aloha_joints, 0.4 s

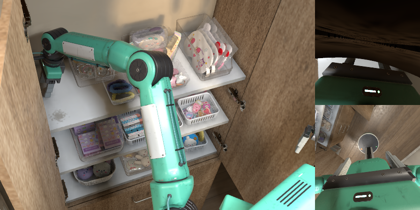R joints 143 25 -88 108 -37 97 -93, 326 -34 257, 0 0 -100, 0 -100 0, 110. L joints 133 28 114 69 19 61 -117, 372 845 31, -21 21 -95, 71 70 0, 60. Torso joints 842. Camera -344 229 1090, 60 17 -78, 37 -92 9
[2.323, 0.487, 1.986, 1.211, 0.327, 1.068, -2.039, 0.55, 2.491, 0.439, -1.533, 1.892, -0.640, 1.686, -1.615, 1.00, 0.842]

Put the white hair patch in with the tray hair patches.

[2.305, 0.492, 2.004, 1.234, 0.335, 1.032, -2.038, 0.55, 2.491, 0.438, -1.533, 1.892, -0.640, 1.686, -1.614, 1.00, 0.842]
